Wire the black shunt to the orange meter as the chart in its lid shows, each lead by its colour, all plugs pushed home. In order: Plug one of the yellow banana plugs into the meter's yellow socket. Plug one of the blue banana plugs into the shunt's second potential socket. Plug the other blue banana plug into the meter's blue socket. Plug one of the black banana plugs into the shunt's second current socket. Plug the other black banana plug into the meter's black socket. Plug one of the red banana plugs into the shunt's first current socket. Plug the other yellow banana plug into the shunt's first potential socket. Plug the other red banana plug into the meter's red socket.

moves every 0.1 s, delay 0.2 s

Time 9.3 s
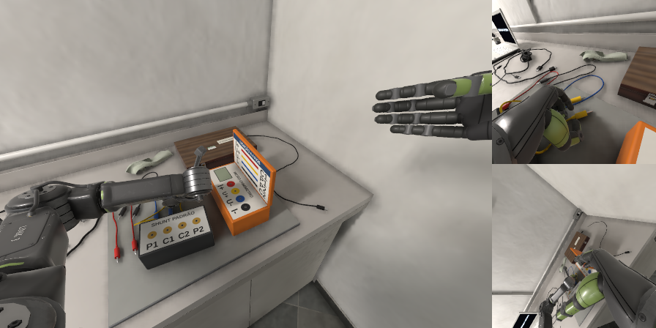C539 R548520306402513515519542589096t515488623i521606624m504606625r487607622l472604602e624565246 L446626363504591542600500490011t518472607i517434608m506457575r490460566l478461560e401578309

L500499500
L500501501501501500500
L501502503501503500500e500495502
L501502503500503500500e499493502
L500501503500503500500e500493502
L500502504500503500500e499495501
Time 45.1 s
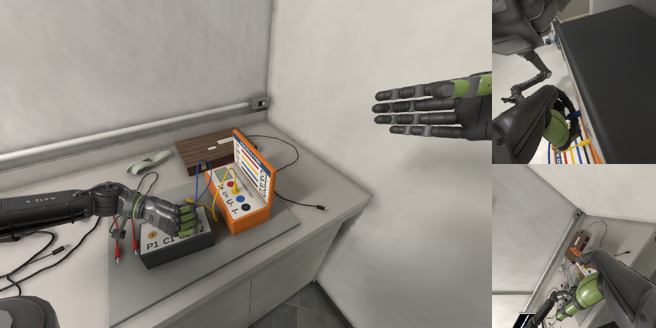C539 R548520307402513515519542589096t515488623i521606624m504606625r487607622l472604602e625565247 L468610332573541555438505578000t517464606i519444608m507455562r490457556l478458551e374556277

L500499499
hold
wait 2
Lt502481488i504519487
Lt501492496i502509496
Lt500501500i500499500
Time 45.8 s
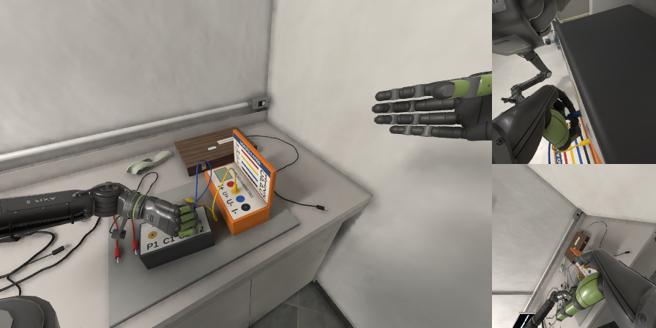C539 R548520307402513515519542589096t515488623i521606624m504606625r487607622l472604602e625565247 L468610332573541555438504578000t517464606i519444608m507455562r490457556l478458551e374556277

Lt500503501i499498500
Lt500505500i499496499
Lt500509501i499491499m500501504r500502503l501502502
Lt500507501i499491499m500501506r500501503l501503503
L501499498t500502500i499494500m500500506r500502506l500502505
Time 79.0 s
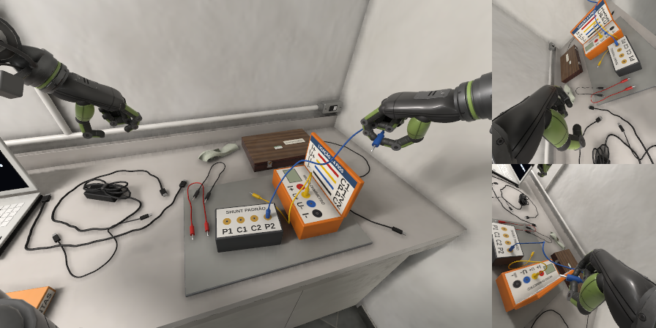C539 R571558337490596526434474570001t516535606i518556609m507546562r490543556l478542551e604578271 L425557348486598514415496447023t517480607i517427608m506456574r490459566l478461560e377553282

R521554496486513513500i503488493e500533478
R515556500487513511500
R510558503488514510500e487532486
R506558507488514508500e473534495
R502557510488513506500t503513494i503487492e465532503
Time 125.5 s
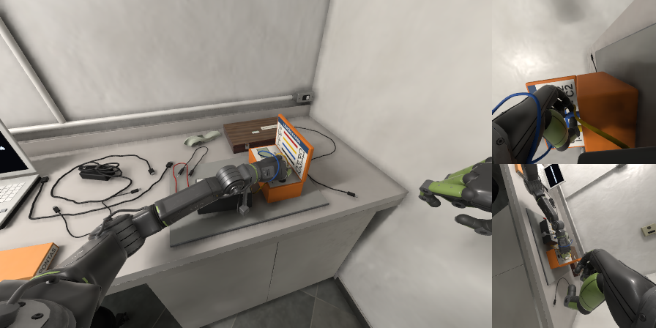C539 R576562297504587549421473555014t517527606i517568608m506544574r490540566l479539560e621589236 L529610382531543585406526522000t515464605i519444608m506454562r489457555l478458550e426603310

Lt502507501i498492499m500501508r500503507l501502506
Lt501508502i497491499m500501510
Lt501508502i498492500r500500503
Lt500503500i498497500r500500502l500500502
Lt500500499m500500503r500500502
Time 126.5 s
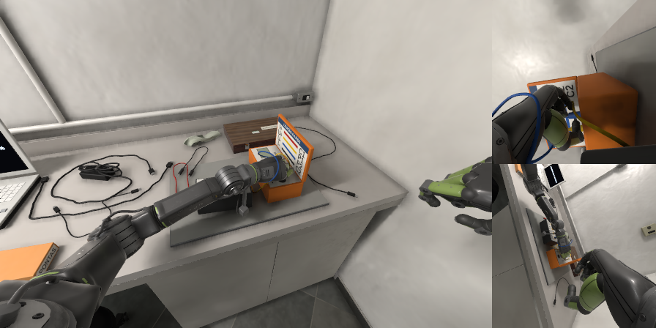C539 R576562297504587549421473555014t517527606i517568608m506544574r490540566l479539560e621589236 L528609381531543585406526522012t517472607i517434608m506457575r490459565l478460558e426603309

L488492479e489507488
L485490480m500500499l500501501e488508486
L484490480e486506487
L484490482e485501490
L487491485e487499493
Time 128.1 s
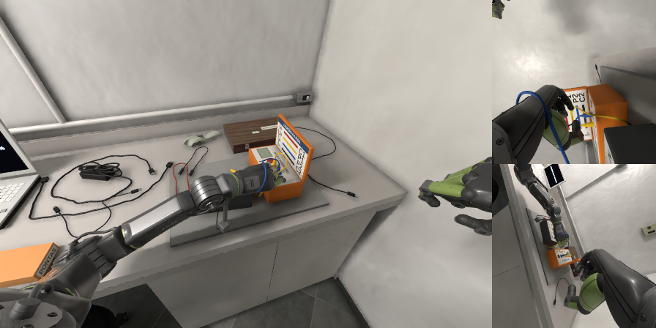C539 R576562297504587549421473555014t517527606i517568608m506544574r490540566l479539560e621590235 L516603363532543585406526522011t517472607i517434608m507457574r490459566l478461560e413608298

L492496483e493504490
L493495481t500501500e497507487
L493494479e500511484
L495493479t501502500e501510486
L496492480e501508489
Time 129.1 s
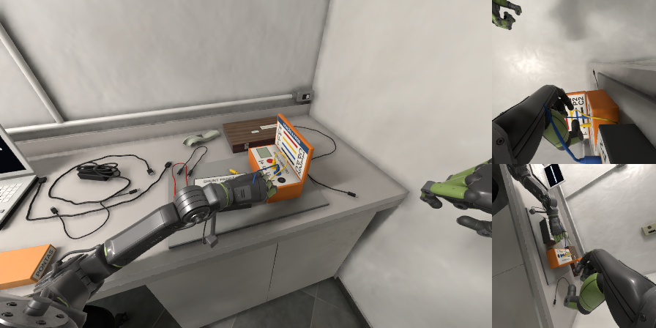C540 R576562296504587549421473555014t517527606i517568608m506544574r490540566l479539560e620589233 L510603352531546583406525521011t517471606i517434608m507457574r490459566l479461560e408612288

hold
L500491492
L502491496t502502500
L502492499
L503493502
L504495503t501502501l500499500
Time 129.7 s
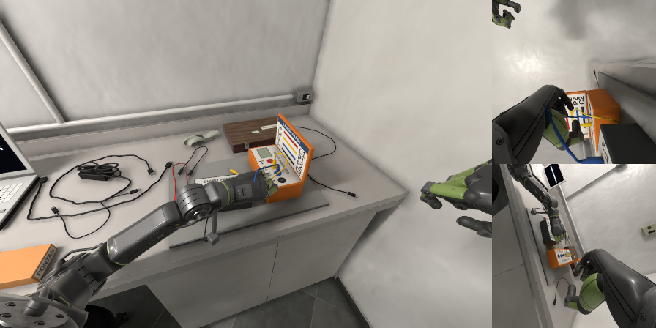C540 R576562296504587549421473555014t517527606i517568608m506544574r490540566l479539560e621589234 L511602354531545583406525522011t518472606i517434608m507457574r490459566l479461560e409612289

L504497503t500502501
L502497500l501500500
hold
hold
Lt499500500
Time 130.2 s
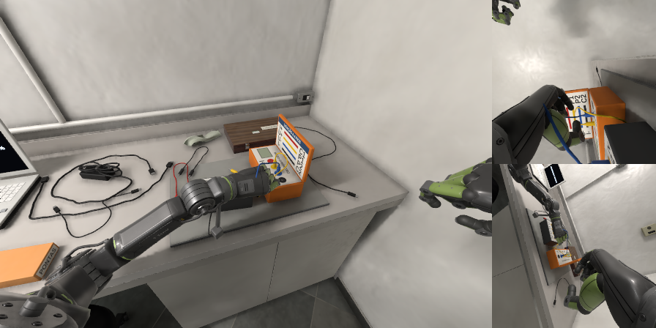C539 R576562297504587549421473555014t517527606i517568608m506544574r490540566l479539560e621589235 L513601358532543584406527522013t518473607i517434608m507457574r490459566l479461560e412612292

hold
hold
L501499498498501502500
L500499499494502504500t500500499
L499499501491504507500t500499499e497480521
L499499503488506509500
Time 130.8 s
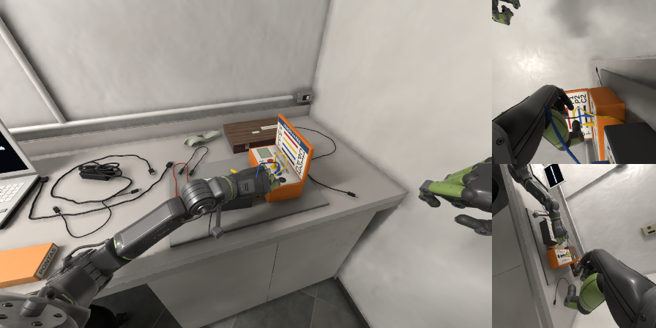C539 R576562297504587549421473555014t517527606i517568608m506544574r490540566l479539560e621590235 L513601358532543584406526522012t517473607i517434608m507457574r490459566l479461560e412611293

L499499504487506509500
L499500504487506509500
L499500504487506509500t500500501
L499500504487507509500
L500500504487507509500
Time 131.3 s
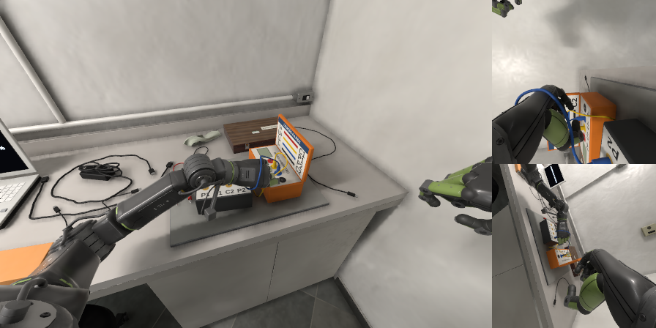C539 R576562297504587549421473555014t517527606i517568608m506544574r490540566l479539560e621589236 L513602360532566568405517528011t518472606i517434608m507457574r490459566l479461560e412600305

L500499504487506510500
L500500504487507510500
L500500504487507509500
L499501504487506509500
L499500504487506509500
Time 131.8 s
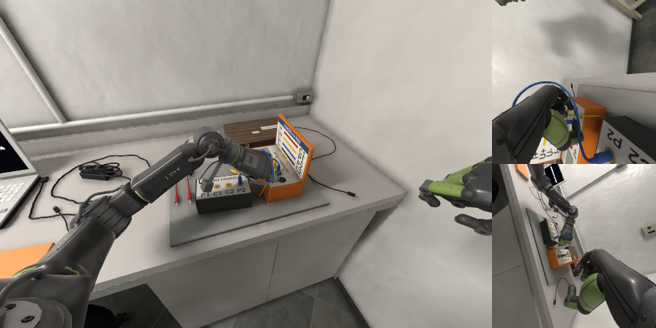C539 R576562297504587549421473555014t517527606i517568608m506544574r490540566l479539560e621589236 L513604361526585546408508537011t517472607i517434608m507457574r490459566l479461560e421592315

L500500504487507509500
L501501504487507509500
L501501503487506510500
L500501503488506509500
L500500503490505507500
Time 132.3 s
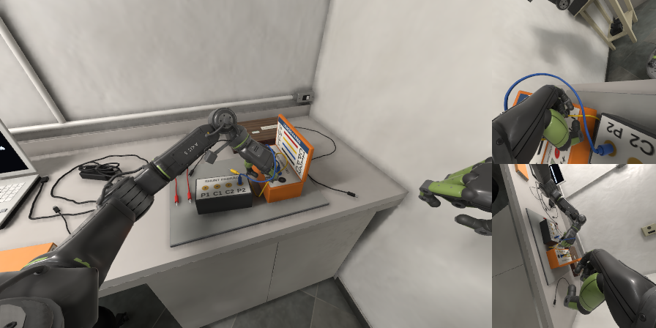C539 R576562297504587549421473555014t517527606i517568608m506544574r490540566l479539560e621589235 L513605363516596523412503547011t517472607i517434608m507457574r490459566l479461560e433584323

L499500502493503505500
L499499500497502503500
hold
hold
hold
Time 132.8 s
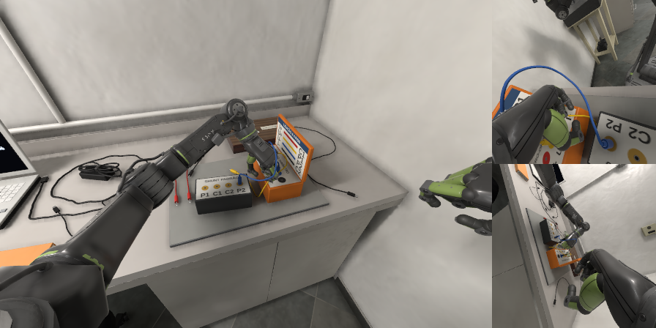C539 R576562297504587549421473555014t517527606i517568608m506544574r490540566l479539560e621589235 L512606364504600503416501555011t517472607i517434608m507457574r490459566l479461560e444578326

hold
hold
L495496502
L491492505500499500500
L487488509
L483485511501499499500
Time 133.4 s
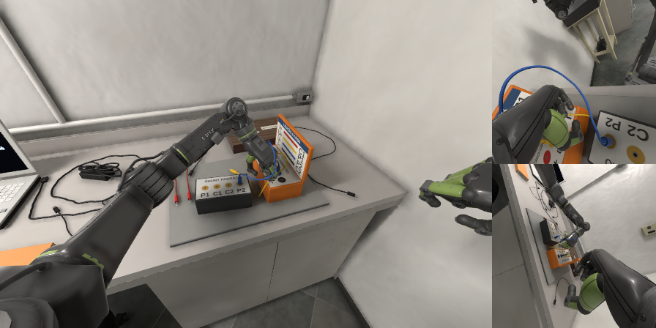C539 R576562297504587549421473555014t517527606i517568608m506544574r490540566l479539560e621589235 L511605365503600504416501555011t517472607i517434608m507457574r490459566l479461560e444578326

L481483512502498499500
L480482510502497499500
L478481507502497499500
L478481505503496498500
L482484503503496498500
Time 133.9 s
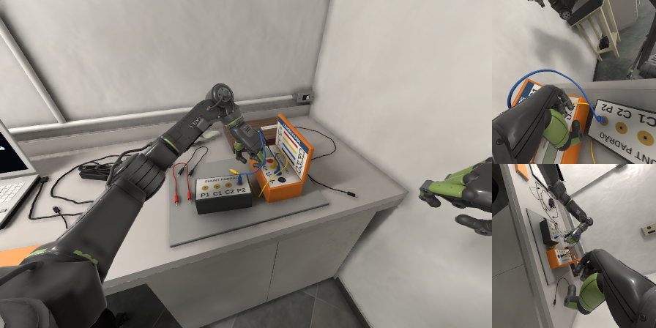C539 R576562297504587549421473555014t517527606i517568608m506544574r490540566l479539560e621589235 L503598371505600506414501552011t517472607i517434608m507457574r490459566l479461560e440573327

L486489502
L493494500500499500500
L498497499
L500499499
hold
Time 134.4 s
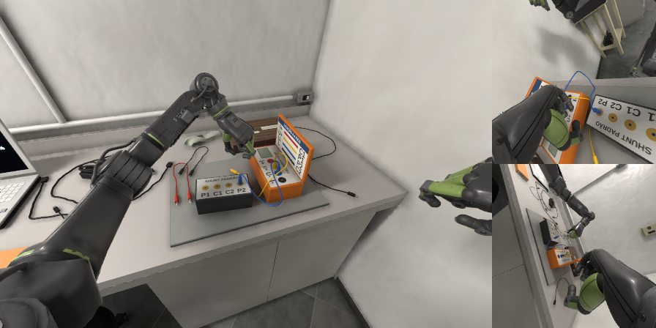C539 R576562297504587549421473555014t517527606i517568608m506544574r490540566l479539560e621589235 L495591373506599509412501547011t517472607i517434608m507457574r490459566l479461560e434571327

hold
hold
hold
hold
hold
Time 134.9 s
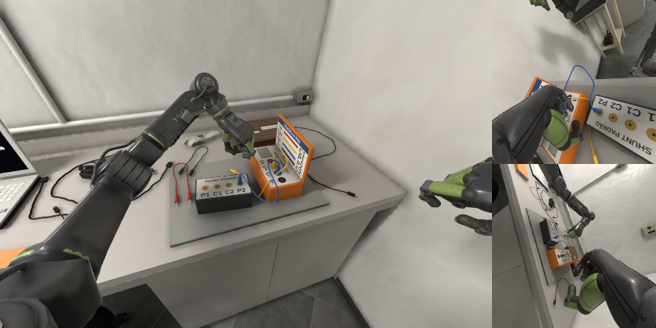C539 R576562297504587549421473555014t517527606i517568608m506544574r490540566l479539560e621589235 L495591373506599509412501547011t517472607i517434608m507457574r490459566l479461560e434571327

hold
L496492500
L490486500499499501500
L474486499491497509500
L459491497483495516500e501469504
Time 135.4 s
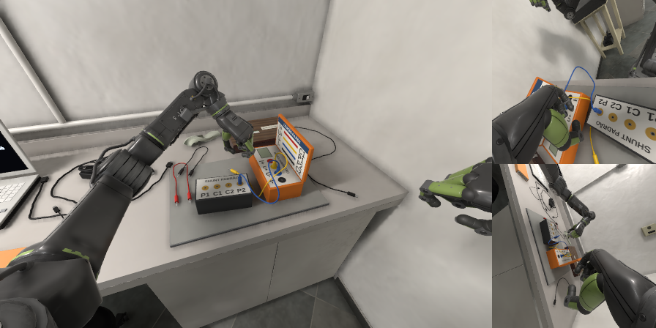C539 R576562297504587549421473555014t517527606i517568608m506544574r490540566l479539560e621589235 L494589373506599509412501547011t517472607i517434608m507457574r490459566l479461560e434570327

L449498494478493517500e496466503
L441504493477491516500e493474500
Re500501500 L439509492481490511500e485484497
Re500500501 L438512490486488506500e473490492
L438514489491487502500e462497486
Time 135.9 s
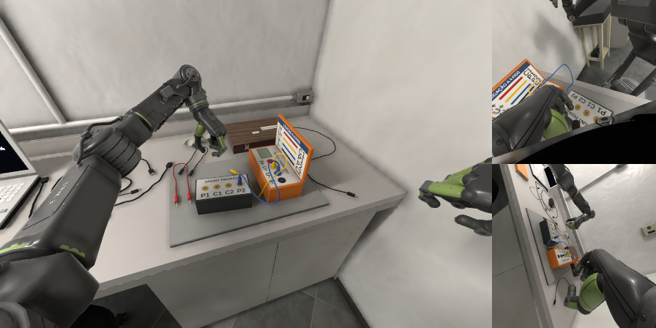C539 R576562297504587549421473555014t517527606i517568608m506544574r490540566l479539560e621590235 L471588370483596478408493539011t517472607i517434608m507457574r490459566l479461560e431557327

L438517488496486499500e454505481
L440520487501484496500
L443521486504484495500
L451521488506487496500
L463519491506491497500
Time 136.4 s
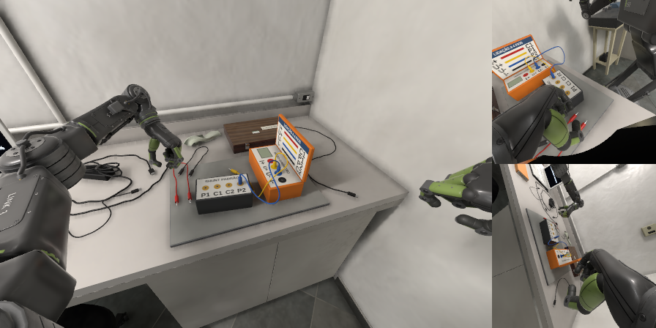C539 R576562297504587549421473555014t517527606i517568608m506544574r490540566l479539560e621589235 L435597364492592461401496512011t517472607i517434608m507457574r490459566l479461560e408557318

L478514494
L490509496
L497504498500500500500
hold
hold
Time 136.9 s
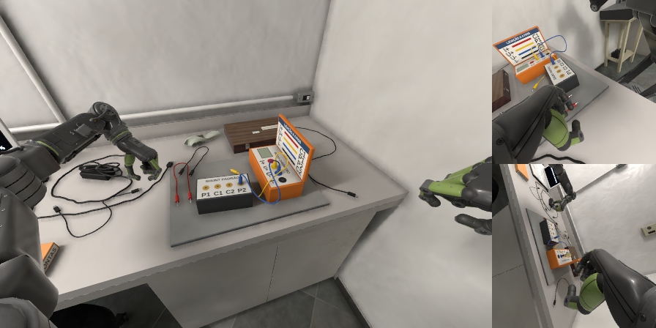C539 R577562297504587549421473555014t517527606i517568608m506544574r490540566l479539560e622589235 L421606361500594466400500500011t517472607i517434608m507457574r490459566l479461560e395560308

hold
hold
hold
L503498499
hold
hold
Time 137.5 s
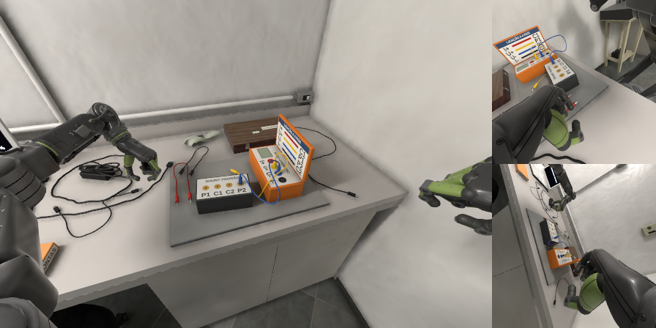C539 R576562297504587549421473555014t517527606i517568608m506544574r490540566l479539560e622589235 L420606361500594466400500500011t517472607i517434608m507457574r490459566l479461560e395560307

hold
B501501499
B506506493
B516516481
B527527469
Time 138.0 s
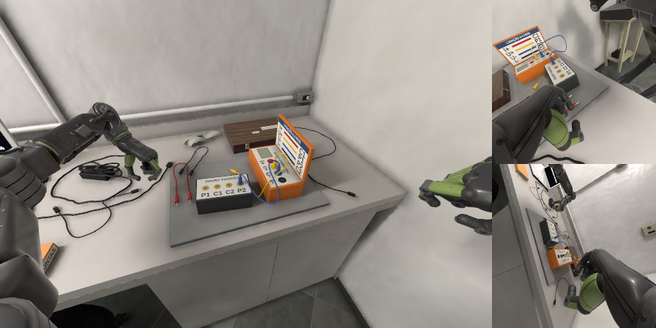C539 R576562297504587549421473555014t517527606i517568608m506544574r490540566l479539560e621589236 L421606361500594466400500500011t517472607i517434608m507457574r490459566l479461560e394560308

B535534461
B538537458
B537536459
B531530465
B521520475
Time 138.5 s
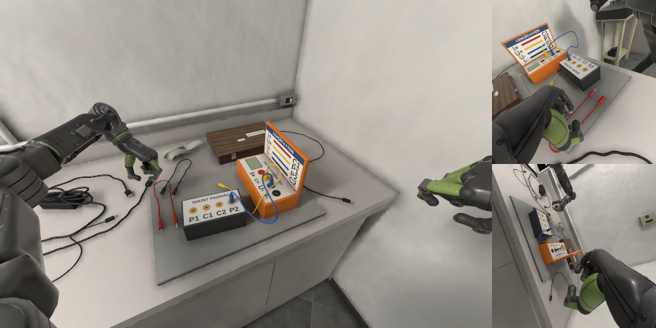C539 R576562298504587549421473555014t517527606i517568608m506544574r490540566l479539560e622589236 L421606362500594466400500500011t517472607i517434608m507457574r490459566l479461560e395560308

B510509488
hold
hold
hold
hold
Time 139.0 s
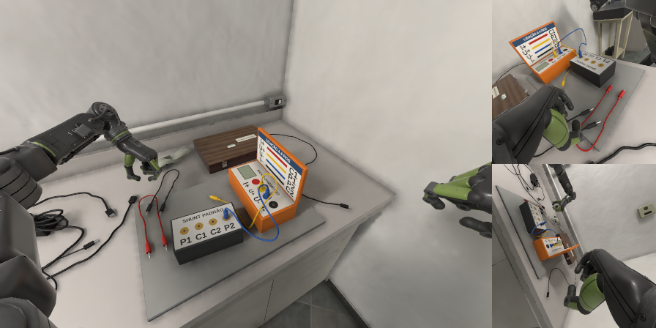C539 R577562296504587549421473555014t517527606i517568608m506544574r490540566l479539560e622590234 L421606360500594466400500500011t517472607i517434608m507457574r490459566l479461560e394560306

hold
hold
hold
hold
hold
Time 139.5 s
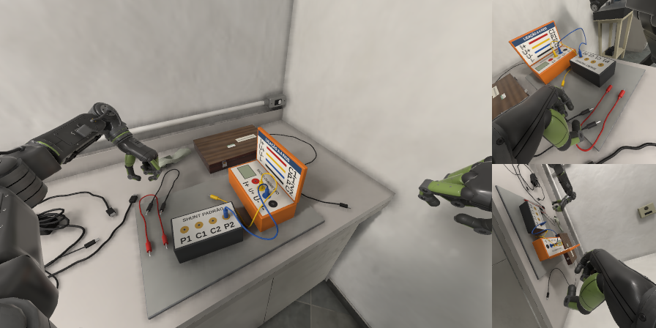C539 R577562297504587549421473555014t517527606i517568608m506544574r490540566l479539560e622589235 L421606361500594466400500500011t517472607i517434608m507457574r490459566l479461560e395560307

L500499498
L500503499499500500500
L500520498496501500500
L499536496494501500500
L499539495495501500500
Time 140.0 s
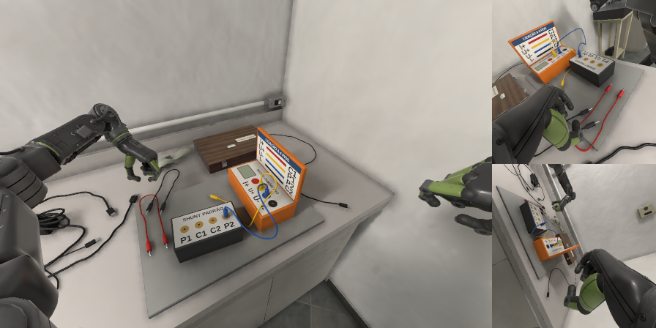C539 R577562297504587549421473555014t517527606i517568608m506544574r490540566l479539560e621589235 L421608361500594465400500500011t517472607i517434608m507457574r490459566l479461560e395561308

L500532495496501500500
L501520495
L501510496
L500503498
hold
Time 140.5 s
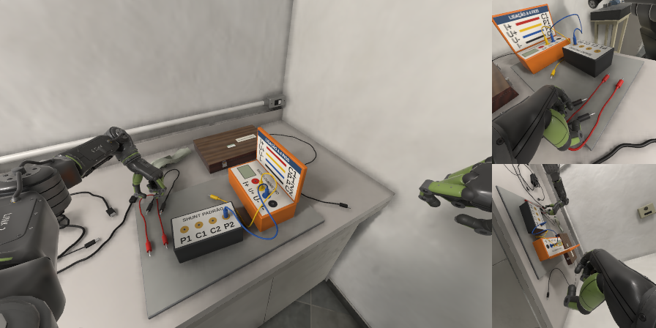C539 R576562297504587549421473555014t517527606i517568608m506544574r490540566l479539560e621589235 L420625359499590457400500502011t517472607i517434608m507457574r490459566l479461560e400568311

L501499499
hold
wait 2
L500499497
L499500496
L498501495
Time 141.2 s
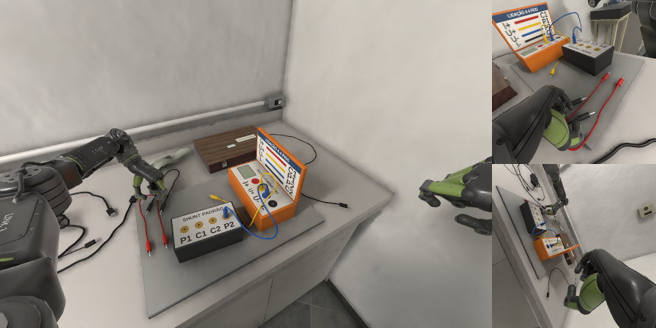C539 R576562297504587549421473555014t517527606i517568608m506544574r490540566l479539560e621589235 L420626359499591458400500502011t517472607i517434608m507457574r490459566l479461560e400569311

L499502495500501500500
L499502495
L499502494500501501500
L498502494
L498502495
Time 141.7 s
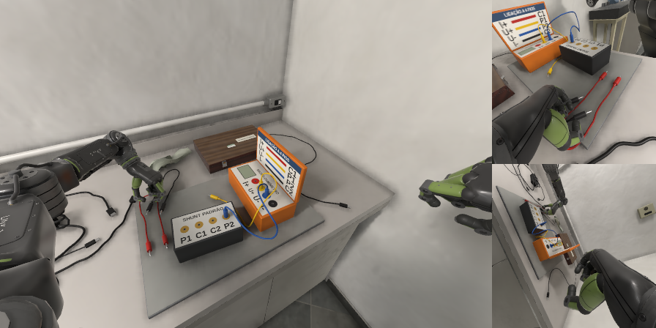C539 R576562297504587549421473555014t517527606i517568608m506544574r490540566l479539560e621589235 L420627357499591458400500503011t517472607i517434608m507457574r490459566l479461560e399569310

L500502496
L501502497501501500500
L502503498
L503503498500500500500
L503503498
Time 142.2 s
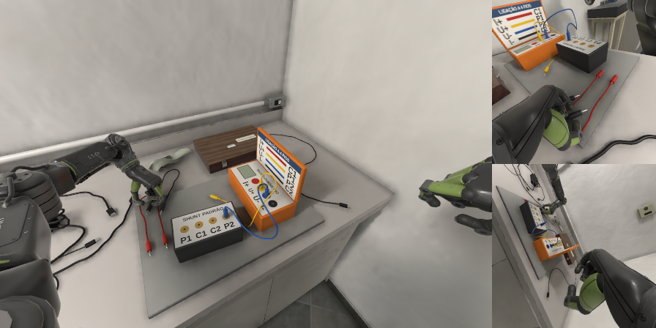C539 R576562297504587549421473555014t517527606i517568608m506544574r490540566l479539560e621589235 L419629355498591458400499504011t517472607i517434608m507457574r490459566l479461560e397569308

L502503499
L502503499
L503503498
L503504498
L500498499
